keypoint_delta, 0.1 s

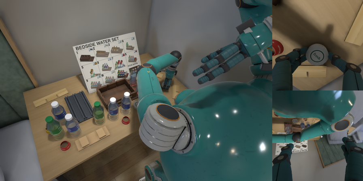R 208 250 325, -62 78 9, -46 -28 -84, 126, tips 0 -75 146, 12 74 147, -12 74 147. L 276 750 742, 0 100 0, 21 0 98, 51, tips 0 34 145, 12 -33 146, -12 -34 147. Base. Camera 775, 6 75 66, 100 -9 0

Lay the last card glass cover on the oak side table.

R500500500t500500500i500500500m500500500 L500509500497500485503500515t500490498i500507499m500508498 B500500500
